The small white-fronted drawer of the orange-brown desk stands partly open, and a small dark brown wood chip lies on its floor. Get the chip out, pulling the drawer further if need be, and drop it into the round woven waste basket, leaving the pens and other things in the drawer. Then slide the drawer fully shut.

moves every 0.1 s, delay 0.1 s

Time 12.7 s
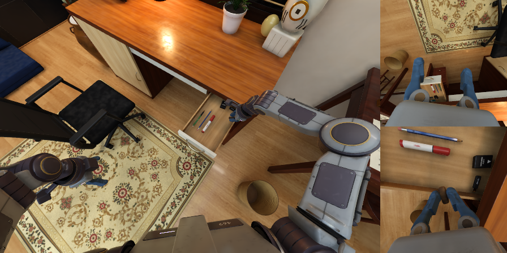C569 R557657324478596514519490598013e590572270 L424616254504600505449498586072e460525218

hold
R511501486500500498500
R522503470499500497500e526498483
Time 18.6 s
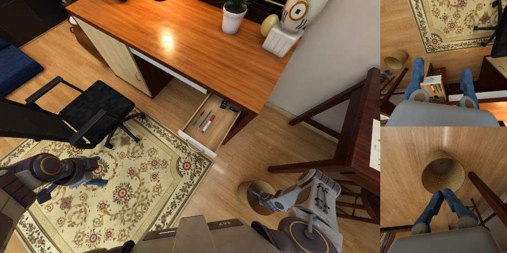C569 R608727223519598503527492596000e611615245 L424616254504600505449498586072e460525218

R440466525504504507500
R439466525504504507500
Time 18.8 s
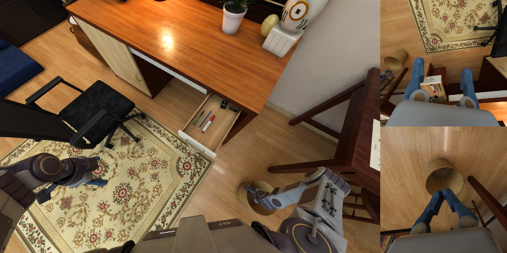C569 R599721227516599505530491595000e612611246 L424616254504600505449498586072e460525218

R439466526504505507500
R439466526504505507500
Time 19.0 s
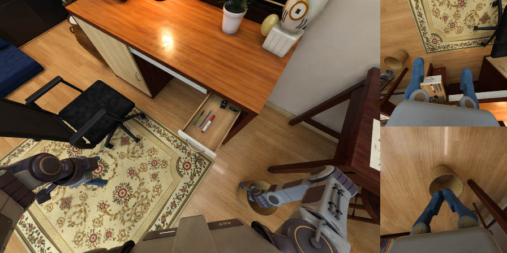C569 R589715230512599506532490594000e612609247 L424616254504600505449498586072e460525218

R440466525504505507500
R440466525504505507500
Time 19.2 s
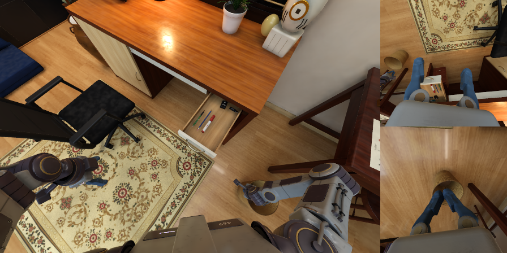C569 R576708235508599509536489593000e611607250 L424616254504600505449498586072e460525218

R439466526504505507500
R439467527504505507500
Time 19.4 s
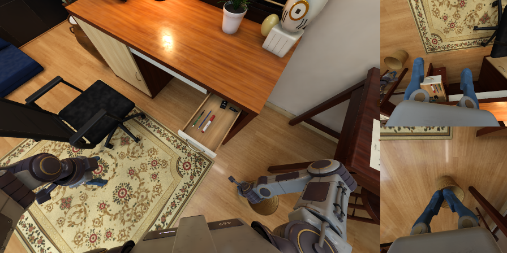C569 R569704238505599510539489592000e608607254 L424616254504600505449498586072e460525218

R439468528504505507500
R439470529504505507500e448505539
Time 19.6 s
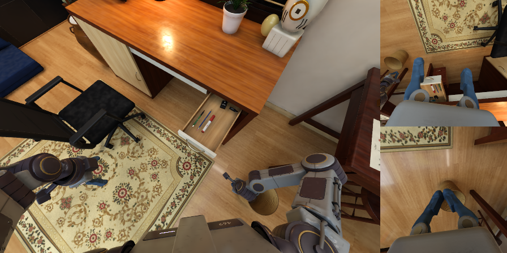C569 R559698243501599512542489590000e601608260 L424616254504600505449498586072e460525218

R439471530504506507500e444502537
R439474531504505506500
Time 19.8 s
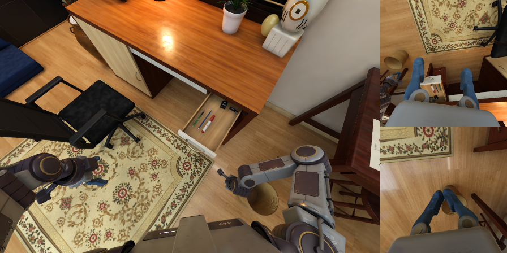C569 R549693247497599514545488589000e593608266 L424616254504600505449498586072e460525218

R439476532504505505500
R438479534504504505500
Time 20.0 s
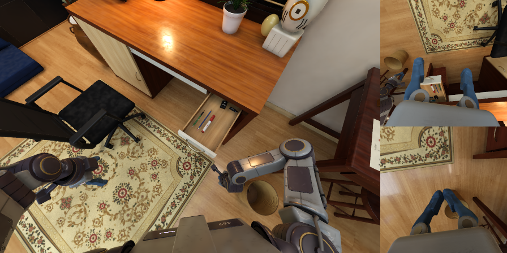C569 R539689252494598517548488587000e583608272 L424616254504600505449498586072e460525218

R438481535504505505500
R440484536504505505500
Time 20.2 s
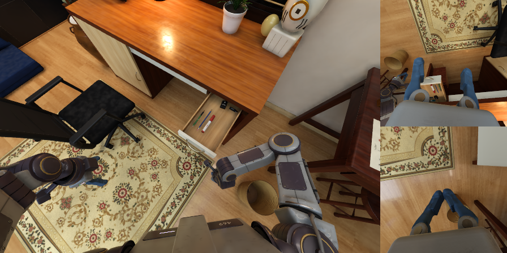C569 R529686258491598519550488586000e574606275 L424616254504600505449498586072e461525218

R442486536503505506500e463493507
R448488533503504506500e471496504
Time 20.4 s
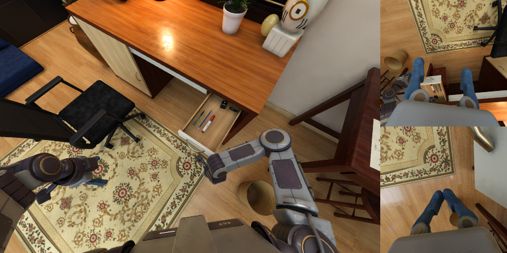C569 R516683265489597522554488583000e567604277 L424616254504600505449498586072e461525218

R456490531503504506500
R467492529503503504500
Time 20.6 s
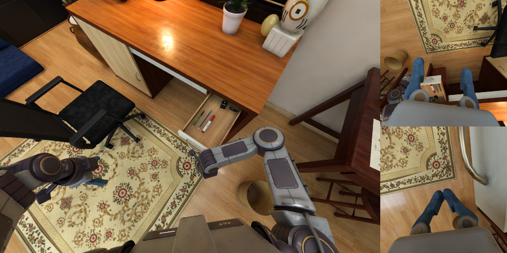C569 R510681269487596523556488582000e562604277 L424616254504600505449498586072e460525218

R476494529503502502500
R487496530503501500500
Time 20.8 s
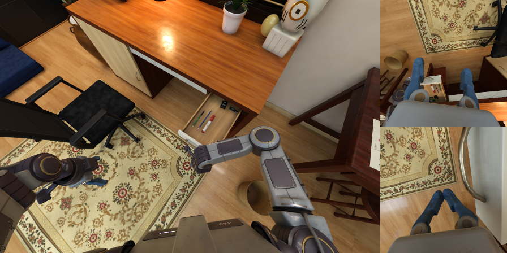C569 R504680274485596524557488581000e560603277 L424616254504600505449498586072e460525218

R497498532503500498500
R507499533504500497500
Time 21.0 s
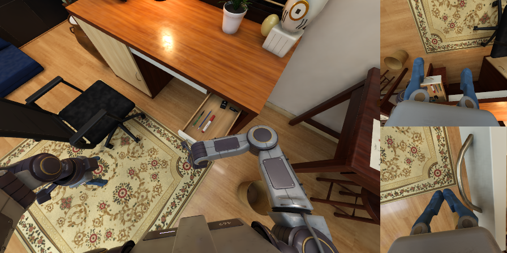C569 R502680279486596526558487581000e559602278 L424616254504600505449498586072e460525218

R516500535504501496500
R525500542505501496500
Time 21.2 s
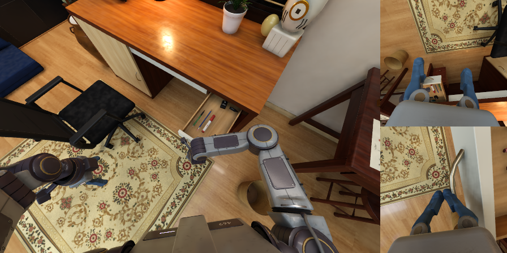C569 R503679284487595527557484580000e560600278 L424616254504600505449498586072e460525218

R531500549505501495500
R536500554506501494500
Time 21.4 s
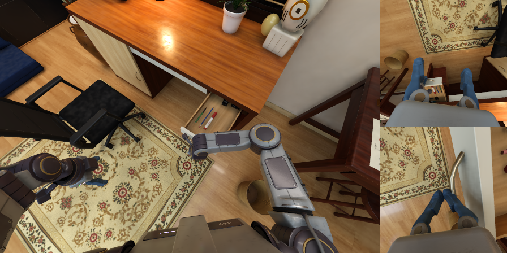C569 R507680290490595530558481579000e563599278 L424616254504600505449498586072e460525218

R539500555506501494500
R540500556506501494500
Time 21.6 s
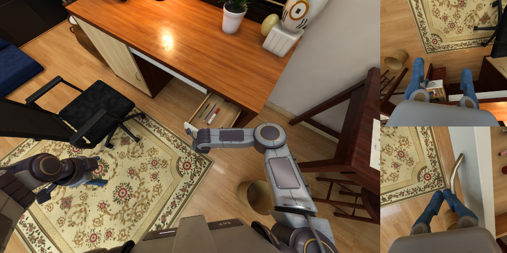C569 R512680299493594533557477579000e565598278 L424616254504600505449498586072e460525218

R541500557506502493500
R542500557507502493500
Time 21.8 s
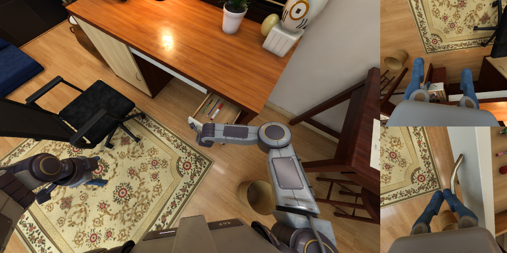C569 R518680308496593535557473578000e568597278 L424616254504600505449498586072e460525218

R542500556507502493500
R541500556507501493500
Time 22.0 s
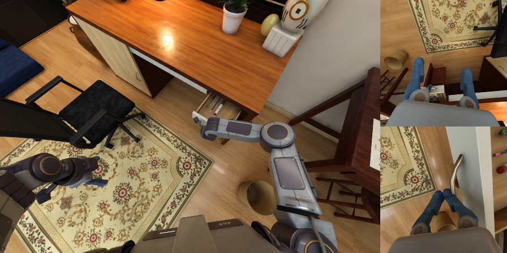C569 R525680317500592539557468576000e569596278 L424616254504600505449498586072e460525218

R541499556506501493500
R541499556506501493500
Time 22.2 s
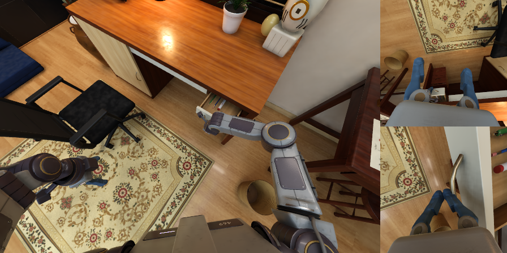C569 R531681326504591542556464575000e568596278 L424616254504600505449498586072e460525218

R541499555506502493500
R538499551506502494500
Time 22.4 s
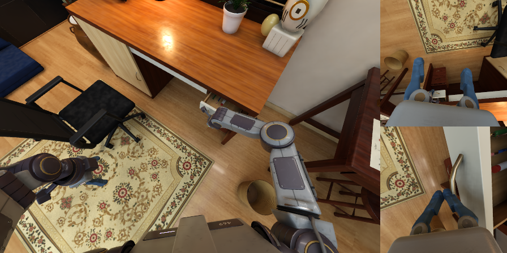C569 R537681335507590544555460573000e567597278 L424616254504600505449498586072e460525218

R534499546506501494500
R528499537505501495500
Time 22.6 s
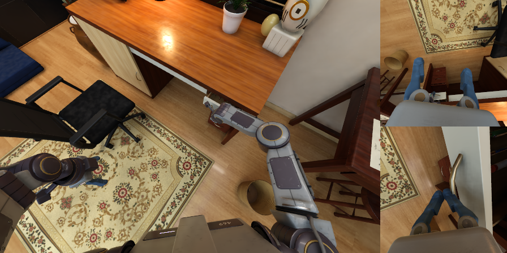C569 R544681345511588547554455571000e564599278 L424616254504600505449498586072e461525218

R522499529504501496500
R514499518
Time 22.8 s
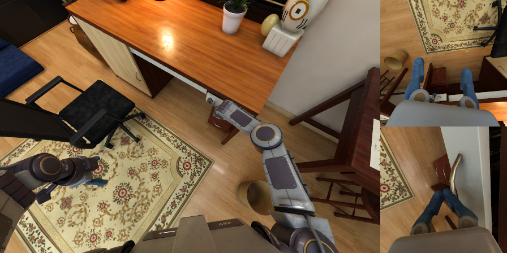C569 R547681349513587548553453570000e560601278 L424616254504600505449498586072e461525218

R508499510502500499500
hold
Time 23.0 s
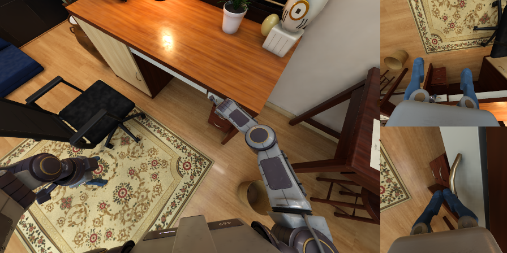C569 R549681351514586549553451570000e559602278 L424616253504600505449498586072e461525218

hold
hold
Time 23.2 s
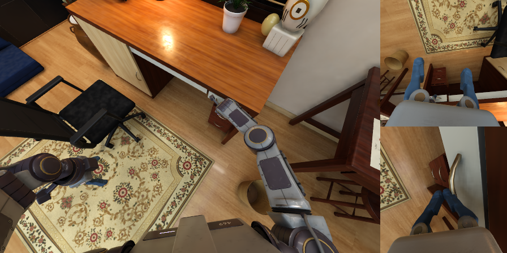C569 R549681351514586550553451570000e559602278 L424616253504600505449498586072e461525218

hold
R495494491499500503540
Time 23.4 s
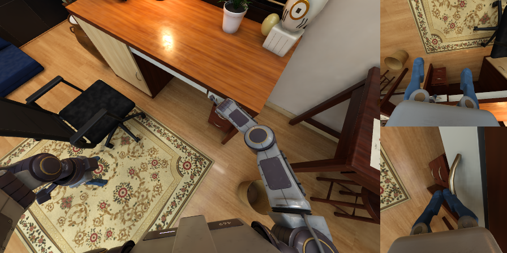C569 R549681351514586550553451569000e559602278 L424616253504600505449498586072e461525218

R485489477496499506540
R475484463494498509540
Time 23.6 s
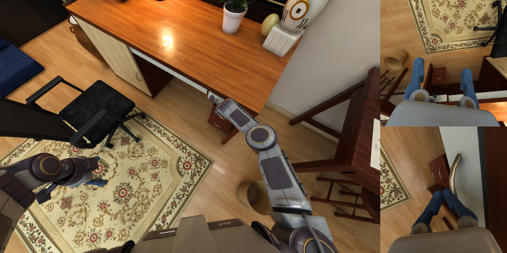C569 R547679349512586549554453570001e563599278 L424616254504600505449498586072e460525218

R469485455493497510540
R469486457494498509540
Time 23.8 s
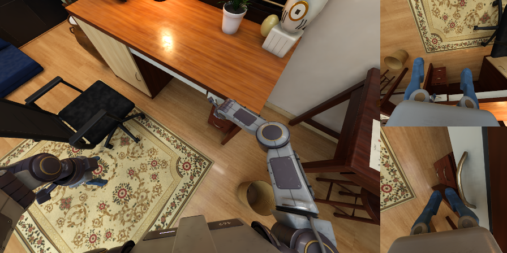C569 R541676340505589545556460573020e569595278 L424616254504600505449498586072e460525218

R474487464494498508540e519490498
R483491476496499506540e513496498
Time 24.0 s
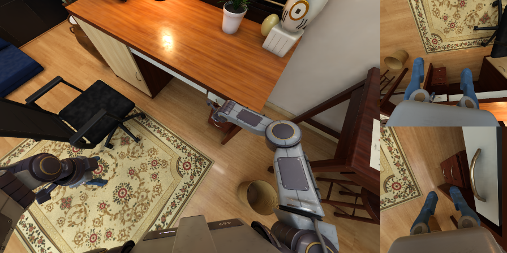C569 R538674336502590544556463574034e572593278 L424616254504600505449498586072e460525218

R491495486497499503539
hold
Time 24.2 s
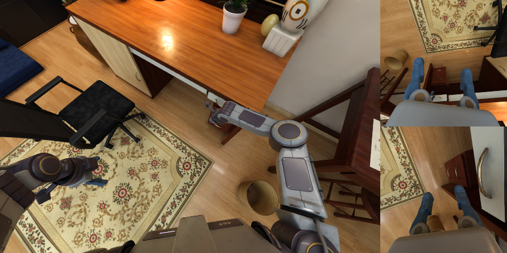C569 R536673333500591542557466575051e574592278 L424616254504600505449498586072e460525218

R498500498
hold
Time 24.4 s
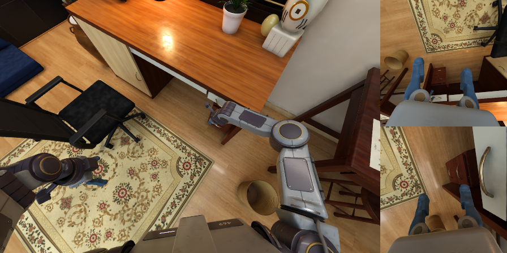C569 R536673332499591541557466575069e574592278 L424616254504600505449498586072e460525218

hold
hold
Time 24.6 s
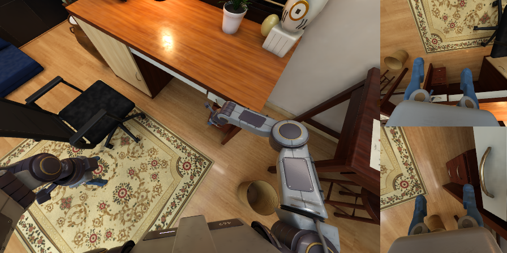C569 R536673332499591541557466575072e574593278 L424616254504600505449498586072e460525218

hold
hold
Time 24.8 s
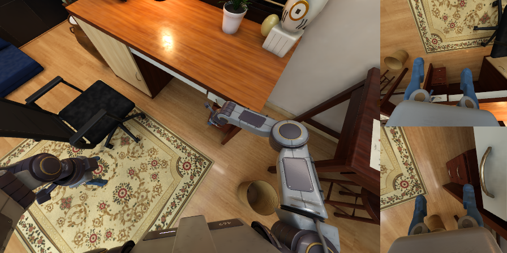C569 R536673332499591541557466575072e574593278 L424616254504600505449498586072e460525218

hold
hold
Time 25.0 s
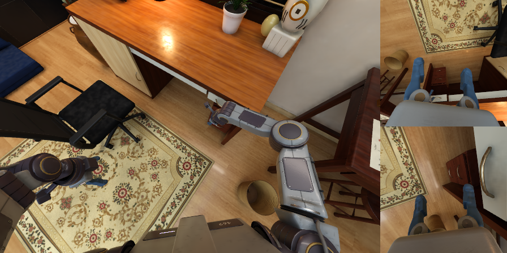C569 R536673332499591541557466575072e574593278 L424616254504600505449498586072e460525218

hold
hold
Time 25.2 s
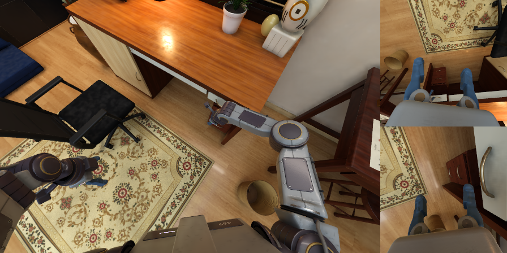C569 R536673332499591541557466575072e574593278 L424616254504600505449498586072e460525218

done
